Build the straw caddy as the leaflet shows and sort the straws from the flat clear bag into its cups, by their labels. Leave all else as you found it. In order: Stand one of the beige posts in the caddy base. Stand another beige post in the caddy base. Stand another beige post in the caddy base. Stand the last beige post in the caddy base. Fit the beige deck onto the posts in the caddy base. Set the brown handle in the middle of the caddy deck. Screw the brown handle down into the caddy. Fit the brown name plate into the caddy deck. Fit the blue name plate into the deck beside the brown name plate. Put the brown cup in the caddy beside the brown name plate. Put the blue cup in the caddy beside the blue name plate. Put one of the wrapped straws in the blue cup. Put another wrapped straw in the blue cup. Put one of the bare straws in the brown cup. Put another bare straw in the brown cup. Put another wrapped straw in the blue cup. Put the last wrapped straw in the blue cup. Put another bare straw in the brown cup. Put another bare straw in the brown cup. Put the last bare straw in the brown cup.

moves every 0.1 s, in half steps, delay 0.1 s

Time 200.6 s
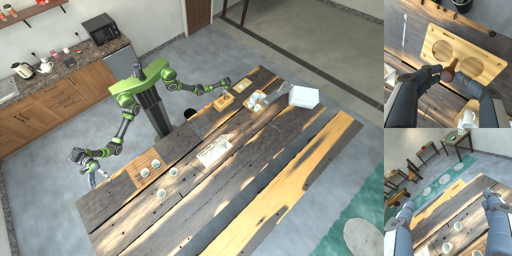C562 R337755293537551423409537480126t500425646i512574647m488574647e313809371 L578909584488596475541528587024t500521644i512482645m488479646e496848553

L491498501500350500500
L491498501500346500500
L492500499501344502500
L492500499500348503500
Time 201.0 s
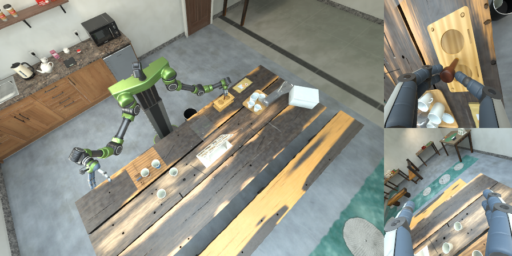C562 R337755293537551423409537480126t500425646i512574647m488574647e313809371 L577909584511596474465529589024t500522644i512482645m488479646e496848553

L493498498500364503500
L494498499500386503500t500500502i500501502m500504500
L496498501500426503500t500492502i500497501m500505500
L497500502500460500500t500496502i500498501m500501500
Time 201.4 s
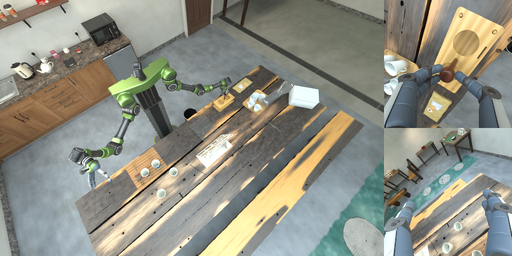C562 R337755293537551423409537480126t500425646i512574647m488574647e313809371 L577909583525596488414528542024t500521645i512482646m488480647e497847553

Lt500496498i500505498m500506498
Lt500490494i500513495m500512495
Lt500485491i500517493m500517493
Lt500488494i500514495m500514495
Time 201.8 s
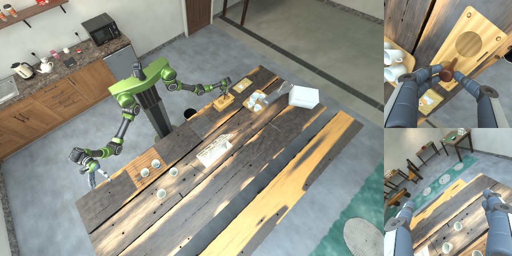C562 R337755293537551423409537480126t500425646i512574647m488574647e313809371 L577909584526596491410528532019t500518644i512482646m488481646e497847553

Lt500486494i500514495m500515495
Lt500492497i500509497m500510497
Lm500509497
hold
Lt500490496i500510497m500511496
Lt500488495i500512496m500512495
Lt500486494i500513495m500514495
L496502501498500501500t500484494i500515495m500515495
L496504501498510501500
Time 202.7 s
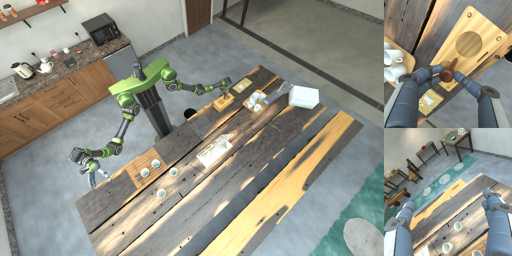C562 R337755293537551423409537480126t500425646i512574647m488574647e313809371 L577909584526596491410528532019t500518643i512483645m488482646e497847553

L497504502498526501500t500485494
L498504504500552500500
L499504506500582500500
L502504506500610500500
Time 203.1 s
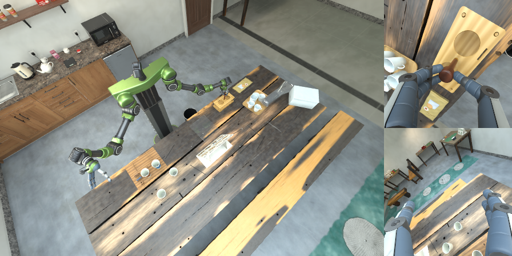C562 R337755293537551423409537480126t500425646i512574647m488574647e313809371 L577910584524596486416528547018t500517643i512483646m488482646e497847554

L502504506500634500500
L504504505500648500500
L505504504502656499500
L506504501502658499500
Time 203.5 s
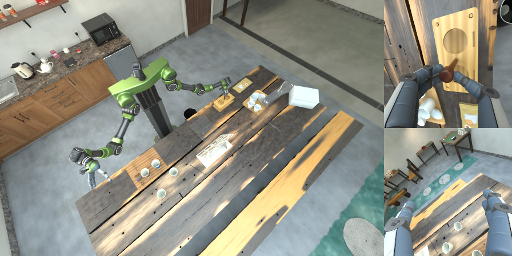C562 R337755293537551423409537480126t500425646i512574647m488574647e313809371 L578910584509596473467529590018t500518643i512483646m488482646e497847554

L504504499502658499500
L504504499502648499500
L503504498502628499500
L502504499500596497500t500492498i500507498m500507498
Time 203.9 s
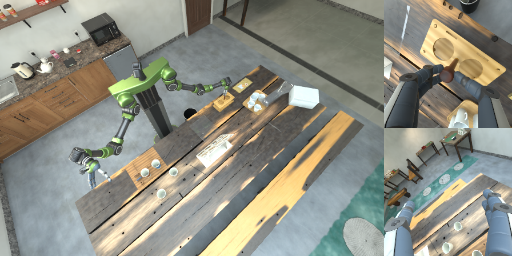C562 R337755293537551423409537480126t500425646i512574647m488574647e313809371 L578910584488596474538529588018t500518643i512484645m488483646e497847553

L500504500500558497500t500499500i500500501m500500501
Lt500501500i500499500m500498500
Lt500502500i500498500m500498500
hold
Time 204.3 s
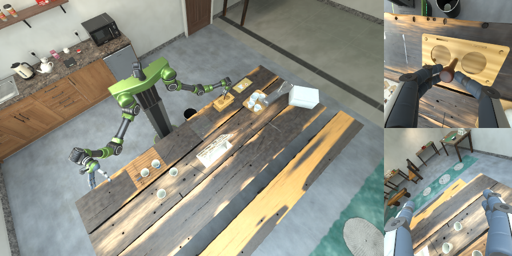C562 R337755293537551423409537480126t500425646i512574647m488574647e313809371 L578910584479596481571528565022t500520644i512482646m488481647e497848553

hold
hold
hold
L497496500500482500500t500500499
L497492500500462500500
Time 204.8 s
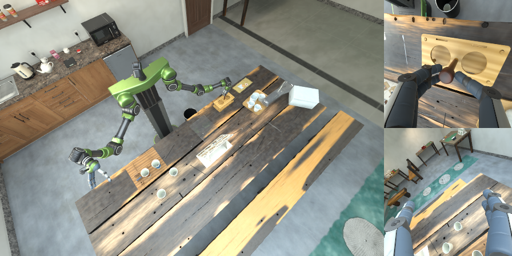C562 R337755293537551423409537480126t500425646i512574647m488574647e313809371 L578910584479596481571528564024t500521644i512481646m488480646e496848553

L496492501500430500500
L492494503500404500500
L491498504500378500500
L491498504500360500500t500499500
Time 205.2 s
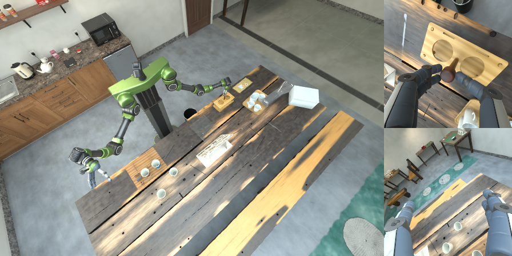C562 R337755293537551423409537480126t500425646i512574647m488574647e313809371 L578909584488596475542528587025t500522643i512481646m488480646e496848553

L491498501501350502500
L491498501501344502500
L492498499501344502500
L492500499501346502500
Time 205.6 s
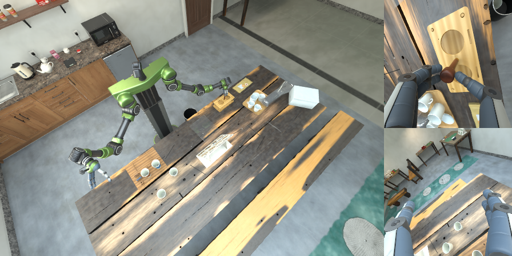C562 R337755293537551423409537480126t500425646i512574647m488574647e313809371 L577909584508596473475528592024t500522643i512481646m488480646e497848553

L493500498501364502500
L494500499500386503500t500501502i500503500m500504500
L496498501498426501500t500505502i500504500m500500501
Lm500499500
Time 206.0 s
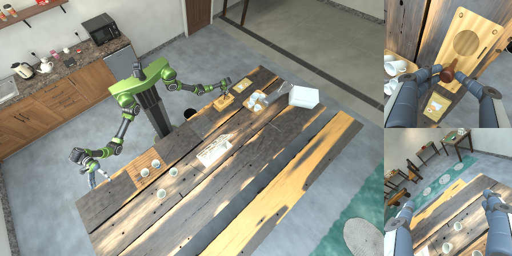C562 R337755293537551423409537480126t500425646i512574647m488574647e313809371 L577910583525596488414528542024t500522644i512482646m488480647e497847553

L497498502500486500500t500499500i500501500m500504499
Lt500489497i500507497m500511496
Lt500481494i500513495m500516495
Lt500482493i500514495m500517494
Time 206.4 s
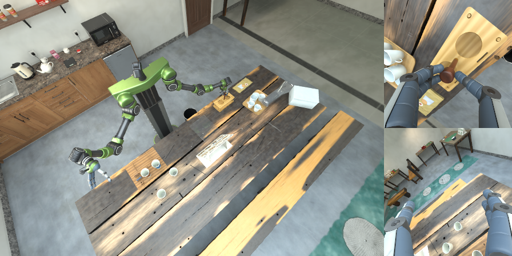C562 R337755293537551423409537480126t500425646i512574647m488574647e313809371 L577909583526596491410528532020t500520644i512485646m488482646e497847553

Lt500483494i500514495m500518494
hold
hold
Lm500518493
Lt500484493
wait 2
L498504504
L498506504499502498500
L499508506499516498500
L499506506500536500500
L501506509500568500500
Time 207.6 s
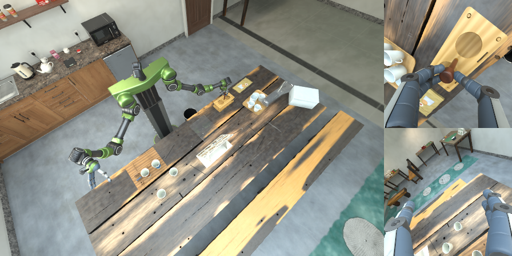C562 R337755292537551423409537480126t500425646i512574647m488574647e313809371 L577910583526596490410528534017t500518643i512485646m488482647e497847553

L503506510500596500500
L503506510500624500500
L504506509500642500500
L506506508502652499500
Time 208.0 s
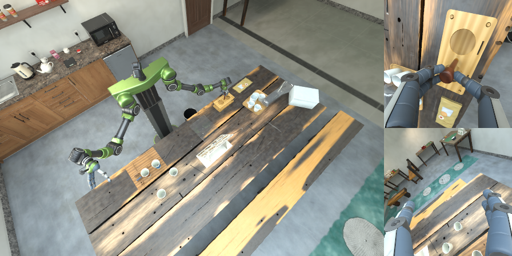C562 R337755292537551423409537480126t500425646i512574647m488574647e313809371 L577910583519596479434529570017t500518643i512485646m488482647e497847553

L509506506502656499500
L510506503502658499500
L508506501502654499500
L507506500502638499500
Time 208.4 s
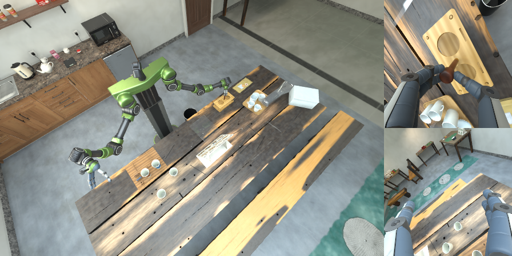C562 R337755293538551423409537480126t500425646i512574647m488574647e313809371 L578910584497596471508529595017t500518643i512486646m488482647e497847554

L507506500500614497500t500488496i500511496m500514495
L504506499500576497500t500496499i500504499m500505499
L502506499500542497500t500501500i500499500m500499500
Lt500502500i500498500m500498500
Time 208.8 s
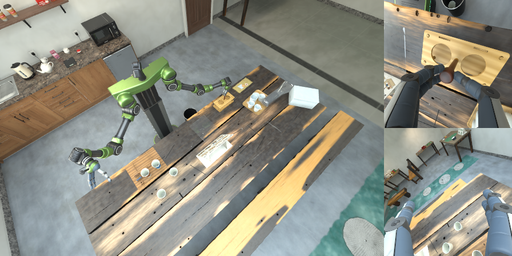C562 R337755293537551423409537480126t500425646i512574647m488574647e313809371 L578910584481596480566528570018t500518643i512485646m488482647e497847554

Lt500503500i500497500m500497500
L500504500
hold
hold
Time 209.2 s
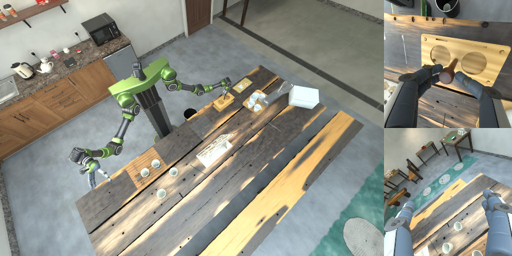C562 R337755293537551423409537480126t500425646i512574647m488574647e313809371 L579911584480596481571528565025t500522644i512481646m488479647e496848553

Lt500499500
Lt500498500i500501499
hold
Lt500498500
hold
Lt500498499i500501500
hold
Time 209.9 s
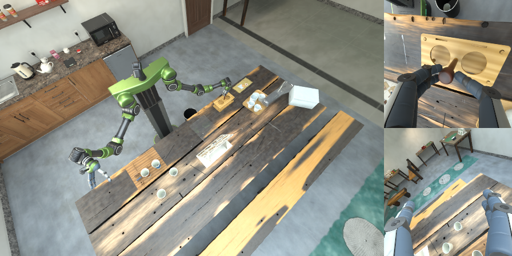C562 R337755293537551423409537480126t500425646i512574647m488574647e313809371 L579911584480596481571528565024t500521644i512481646m488478647e496848553

L498496501500490500500t500498499
L498490501500474500500
L497488502500448500500
L495490504500418500500t500498500
L492496503498390501500i500502500
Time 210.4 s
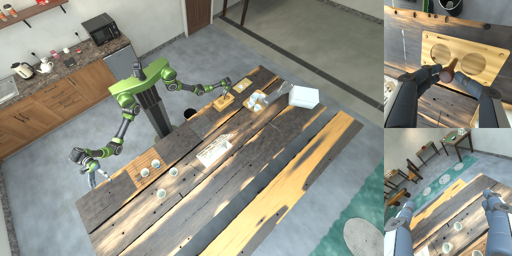C562 R337755293537551423409537480126t500425646i512574647m488574647e313809371 L579910584481596480566528570024t500520643i512481646m488478647e496848553

L490498503500368503500t500498500
L490500503500354503500
L490500500501346502500
L492500499501344502500
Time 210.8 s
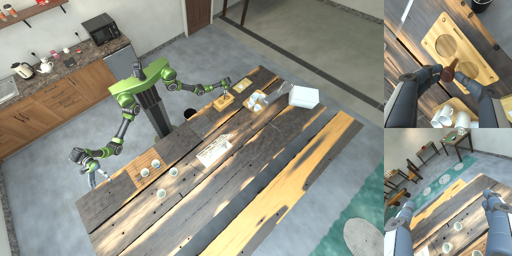C562 R337755293537551423409537480126t500425646i512574647m488574647e313809371 L578909584498596471505529596023t500520644i512482646m488478647e497848553

L490498497501344502500
L493498498501354502500i500501499
L493498498501374502500t500498499
L496500498501406502500t500504502i500499501m500506500
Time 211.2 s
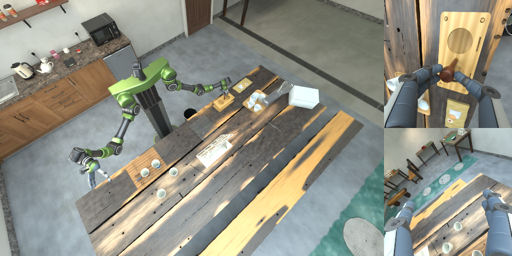C562 R337755293537551423409537480126t500425646i512574647m488574647e313809371 L577909584518596478438528573023t500520644i512482646m488478647e497847553

L497500500498444501500i500498501
Lm500503500
L497500502498492501500t500494498i500505498m500506497
L497498502t500485495i500512496m500512495
